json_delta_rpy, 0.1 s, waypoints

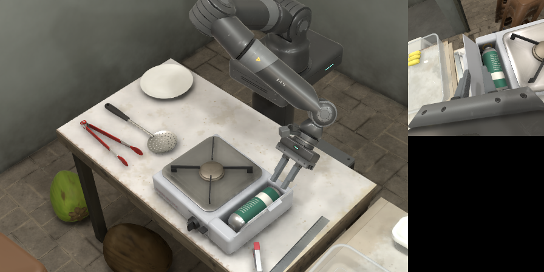R 401 -447 189, -3 -72 -69, -100 4 -1, 28. Camera 1117 -1360 1515, -53 47 -70, 70 71 -5

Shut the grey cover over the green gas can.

{"arm": {"position": {"x": 19.5, "y": 5.1, "z": -13.3}, "rotation": {"roll": 1.2, "pitch": 0.4, "yaw": -0.5}}}
